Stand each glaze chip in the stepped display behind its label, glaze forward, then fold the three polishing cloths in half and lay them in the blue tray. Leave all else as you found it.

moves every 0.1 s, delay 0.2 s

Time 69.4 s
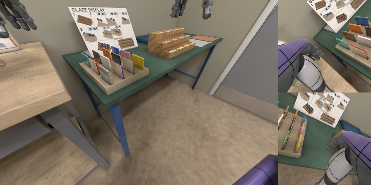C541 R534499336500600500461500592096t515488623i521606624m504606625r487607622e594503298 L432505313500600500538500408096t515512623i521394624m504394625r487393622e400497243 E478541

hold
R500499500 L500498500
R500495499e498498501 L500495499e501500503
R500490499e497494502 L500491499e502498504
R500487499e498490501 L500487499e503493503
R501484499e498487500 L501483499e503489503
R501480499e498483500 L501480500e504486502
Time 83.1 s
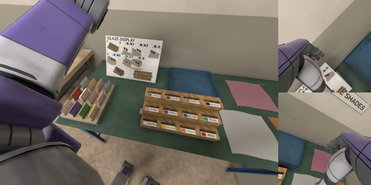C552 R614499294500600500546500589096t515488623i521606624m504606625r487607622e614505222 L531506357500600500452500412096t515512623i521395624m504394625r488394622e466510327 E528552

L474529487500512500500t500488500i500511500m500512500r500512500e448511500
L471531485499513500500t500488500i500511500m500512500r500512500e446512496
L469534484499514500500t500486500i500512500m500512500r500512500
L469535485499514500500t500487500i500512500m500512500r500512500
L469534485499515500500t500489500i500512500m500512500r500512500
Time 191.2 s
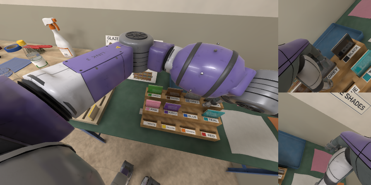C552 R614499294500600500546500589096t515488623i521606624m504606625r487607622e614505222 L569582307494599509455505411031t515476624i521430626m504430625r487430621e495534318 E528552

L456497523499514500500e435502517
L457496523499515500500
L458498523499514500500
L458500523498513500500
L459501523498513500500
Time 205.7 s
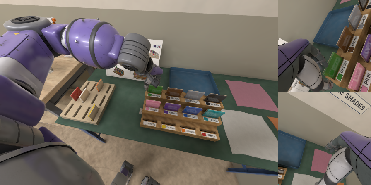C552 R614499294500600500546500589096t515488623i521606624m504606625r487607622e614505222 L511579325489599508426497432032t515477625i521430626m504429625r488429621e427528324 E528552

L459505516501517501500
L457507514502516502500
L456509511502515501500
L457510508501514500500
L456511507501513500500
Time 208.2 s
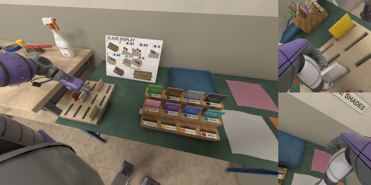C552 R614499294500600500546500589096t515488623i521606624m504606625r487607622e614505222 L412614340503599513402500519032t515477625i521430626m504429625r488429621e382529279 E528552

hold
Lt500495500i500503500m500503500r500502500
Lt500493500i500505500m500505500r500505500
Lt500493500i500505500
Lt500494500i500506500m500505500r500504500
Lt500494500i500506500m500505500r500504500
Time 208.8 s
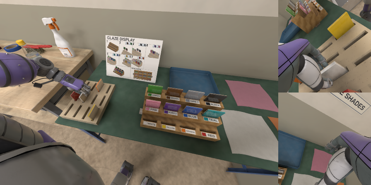C552 R614499294500600500546500589096t515488623i521606624m504606625r487607622e614505222 L412615340502599513402500519024t515472625i521433626m504433625r488432621e382529279 E528552

Lt500494500i500506500m500505500r500504500
Lt500494500i500506500m500505500r500504500
Lt500494500i500506500m500505500r500505500
Lt500494500i500506500m500505500r500504500
Lt500499499i500501499m500505500r500505500
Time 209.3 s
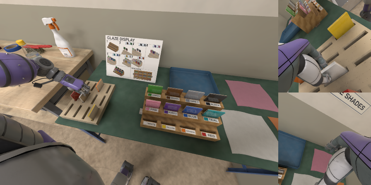C552 R614499294500600500546500589096t515488623i521606624m504606625r487607622e614505222 L412615340502599513402500519008t515464625i521442626m504440625r488439621e382529279 E528552

Lt500495499i500504499m500501500r500506500
Lt501486495i500507497m500502498r500508500
Lt502478492i499512496m500503497r500503499
Lt503473489i499514494m500505497r501504498
Lr501505498
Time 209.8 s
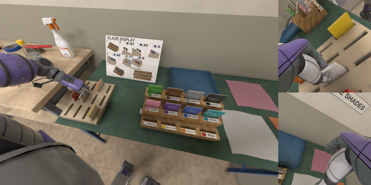C552 R614499294500600500546500589096t515488623i521606624m504606625r487607622e614505222 L412615340502599513402500519004t515463625i521444626m504443625r487445623e382529279 E528552

Lt503475490r501504498
Li499514495
Lr500505498
hold
L500499500
L500493500
L500485500e496501491
L500476500e495502486
L500468500e496499487
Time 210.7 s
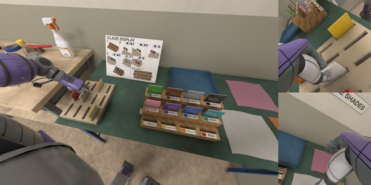C552 R614499294500600500546500589096t515488623i521606624m504606625r487607622e614505222 L412614340502599513402500519003t515462625i521444626m504443625r487444622e382529279 E528552

L501461499
L505460499500498500500
L519469500501493500500
L533482500501487501500
L540488500501484502500
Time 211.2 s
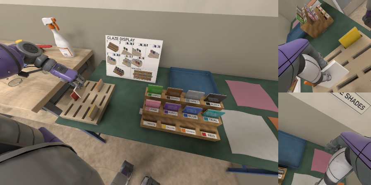C552 R614499294500600500546500589096t515488623i521606624m504606625r487607622e614505222 L413596339502599514402500517003t515461625i520443626m504444625r487446622e380528271 E528552

L540491500500484502500t501476490i499516493m500503499
L540492500500484501500
L542491499501483501500e502498506
L543491498501483501500e503499510
L543490498501483501500e505499516
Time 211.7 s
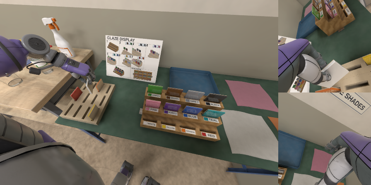C552 R614499294500600500546500589096t515488623i521606624m504606625r487607622e614505222 L433589339494599514401496490003t515461625i519443626m504444625r487446622e379525269 E528552

L542491498500484502500e506500521
L543491498500483502500
L542491498500483502500
L543491498500483501500
L544492495500483501500
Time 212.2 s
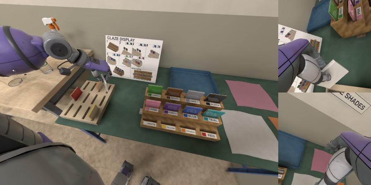C552 R614499294500600500546500589096t515488623i521606624m504606625r487607622e614505222 L456584338486598512409492459003t515461625i519443626m504444625r487446621e382525279 E528552

L543492493500483501500t500476490
L543491492500483502500
L543491491500483502500e544501548
L541493487500484501500e550498543
L541494483501484501500
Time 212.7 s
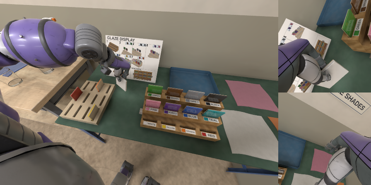C552 R614499294500600500546500589096t515488623i521606624m504606625r487607622e614505222 L480579335479598507427489433003t515461625i519443626m504444625r487446621e398529304 E528552

L539496477501483501500
L537496473501483501500
L535499471501485500500e564499522
L533503470502485500500e565490516
L529510468502486500500e564483509
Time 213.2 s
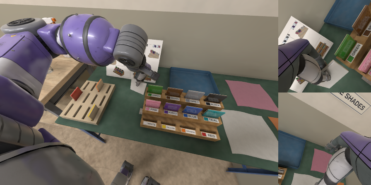C552 R614499294500600500546500589096t515488623i521606624m504606625r487607622e614505222 L502576324475597501452488413003t515461625i519443626m504444625r487446621e429529324 E528552

L525518466503488499500e562482503
L518525469503491498500e553488498
L511530474503495496500e541495496
L502533481503500494500e526498496
L495534487503503494500t499477490r501504498e515500498
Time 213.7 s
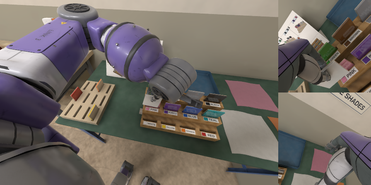C552 R614499294500600500546500589096t515488623i521606624m504606625r487607622e614505222 L516584307476597500473494404003t515461625i519443626m504444625r487446621e462523329 E528552

L493530492502504495500e507507499
L495526494501504496500e502514500
L497520496501502497500e502515500
L499515498e502511500
L500508499
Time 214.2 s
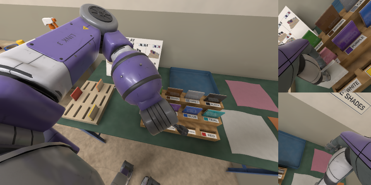C552 R614499294500600500546500589096t515488623i521606624m504606625r487607622e614505222 L516601300486599506469501405003t514461625i519443626m504444625r487446621e471525328 E528552

L500502500
hold
hold
hold
L500501500499500499500
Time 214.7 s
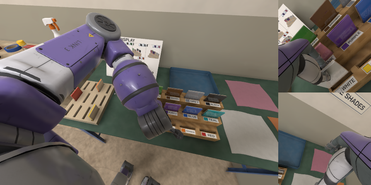C552 R614499294500600500546500589096t515488623i521606624m504606625r487607622e614505222 L515606300487599507469502405003t514461625i519443626m504444625r487446621e472529327 E528552

L500503501499500498500
L500503501499500497500
L500503501
L500505500500501499500
L500505500
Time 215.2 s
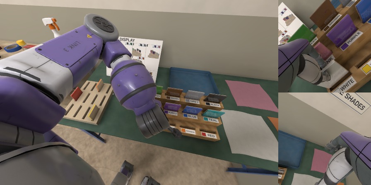C552 R614499294500600500546500589096t515488623i521606624m504606625r487607622e614505222 L515607300490599505469502405003t514461625i519443626m504444625r487446621e470530328 E528552

L500505500
L500505500
L500505500
L500505500
L500505500
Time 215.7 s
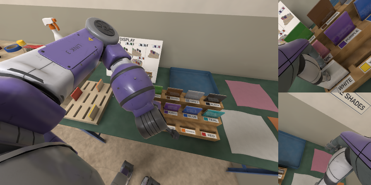C552 R614499294500600500546500589096t515488623i521606624m504606625r487607622e614505222 L515610300491599505468502405003t514461625i519443626m504444625r487446621e469532328 E528552

L500505501
L500505501t498477490i501517493m500502499r501503498
L500505500
L500505500
L500505500e502501500
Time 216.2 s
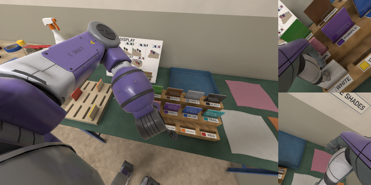C552 R614499294500600500546500589096t515488623i521606624m504606625r487607622e614505222 L515613300491599505468502405003t514461625i520443626m504444625r487446621e470534328 E528552

L500500500i499516494m500501500r500502499
L500499501
hold
hold
hold
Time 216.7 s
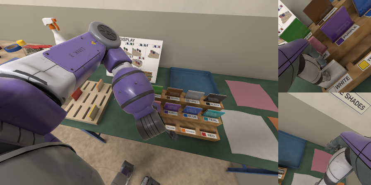C552 R614499294500600500546500589096t515488623i521606624m504606625r487607622e614505222 L515613300491599505468502405002t514461625i522443626m504444625r487445621e470534327 E528552

hold
L500500500t498480492i498514494
L500499499t499492497i499506498m500501500r500501500
L500499498t500501500i501500500m500499500r500499500
L500499497t500501500i501499500m500499500r500499500
L500499497t500501500i501498500m500498500r500498500
L500498499t499501500i500498500m500497500r500497500
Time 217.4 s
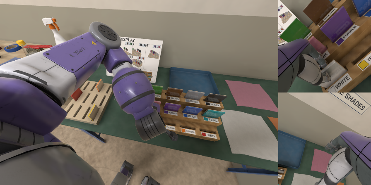C552 R614499294500600500546500589096t515488623i521606624m504606625r487607622e614505222 L515613300491599505468502405005t515463625i522442627m504443625r487445621e471534327 E528552

Lt500504500i500496500m500495500r500495500
Lt500506499i499495499m500495500r500494500
Lt500504499i499497499m500498500
Li499500499
L500499500
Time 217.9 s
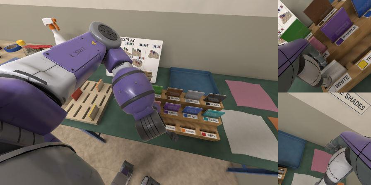C552 R614499294500600500546500589096t515488623i521606624m504606625r487607622e614505222 L515612299491599505468502405015t515468625i522437626m504437625r487439621e471534327 E528552

L500493500
L500484500
L500475500499500500500
L501467500499499502500t500503500i500497500m500497500r500497500
L505460501497499507500t500508500i500492500m500492500r500492500
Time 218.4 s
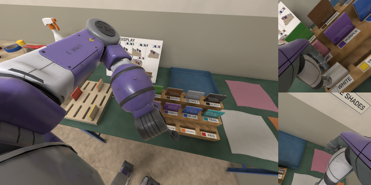C552 R614499294500600500546500589096t515488623i521606624m504606625r487607622e614505222 L515607299491599505468502405016t515468624i521438625m504438625r487437621e470532328 E528552

L508458503494500511500m500492500e500465498
L503468510493504511500
L495480518493509508500
L487492524494513505500
L483499528495516502500
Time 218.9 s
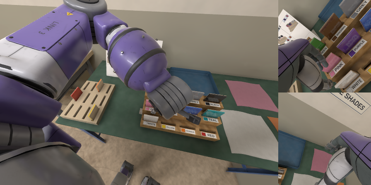C552 R614499294500600500546500589096t515488623i521606624m504606625r487607622e614505222 L516588302476597497465489407031t514476624i521430625m504430625r487430621e466517328 E528552

L482503526496517501500
L482504522496517501500
L482505518497517500500
L482506515499517499500e459503490
L482507514499517499500
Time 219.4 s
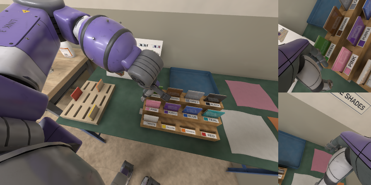C552 R614499294500600500546500589096t515488623i521606624m504606625r487607622e614505222 L507588315472596496440479423032t514476624i521430625m504429625r487429621e440516327 E528552

L482506514498517500500
L480506512498516500500
L477507509498517498500
L472508505499517497500
L468507501499517497500
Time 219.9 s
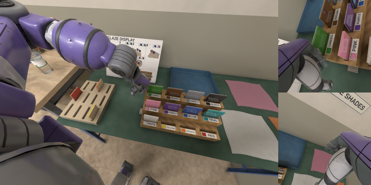C552 R614499294500600500546500589096t515488623i521606624m504606625r487607622e614505222 L496591322473596502418478447032t514476624i521430625m504429625r487429621e419518320 E528552

L466508499499517497500
L467508499499516497500
L462508495498516496500
L457508492497516495500
L454508489497515495500
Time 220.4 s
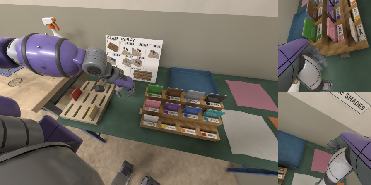C552 R614499294500600500546500589096t515488623i521606624m504606625r487607622e614505222 L479596323481598507404483476032t514476624i521430625m504429625r487429621e396526302 E528552

L453507488497515496500
L453507487497514496500
L453507486497513496500
L454507485496511496500
L455508485495511496500
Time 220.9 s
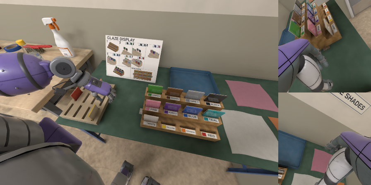C552 R614499294500600500546500589096t515488623i521606624m504606625r487607622e614505222 L454599316493600505400493503032t514476624i521430625m504429625r487429621e380534272 E528552

L466513489497509497500
L476520493498506499500e499505492
L488524497498503500500e500504502
Re500500501 L496524499e501502507
L500519500e501502506
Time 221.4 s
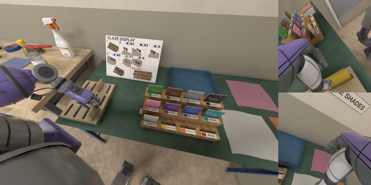C552 R614499294500600501546500589096t515488623i521606624m504606625r487607622e614505222 L436607310500600500402500518032t514476624i521430625m504429625r487429621e378537257 E528552

L501512500
L500507500
hold
L500500500
hold
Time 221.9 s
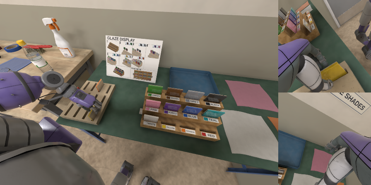C552 R614499294500600500546500589096t515488623i521606624m504606625r487607622e614505223 L436615310500600499402500518032t514476624i521430625m504429625r487429621e378538260 E528552

Lt501498500i500503500m500503500r500502500
Lt501495500i500505500m500505500r500504500
Li500505500m500505500
Lt500496500i500505500m500505500r500504500
Lt500497500i500505500m500505500r500504500
Lt500497500i500505500m500505500r500504500
Lt500497500i500506500m500505500r500504500
Lt500497500i500506500m500505500r500504500
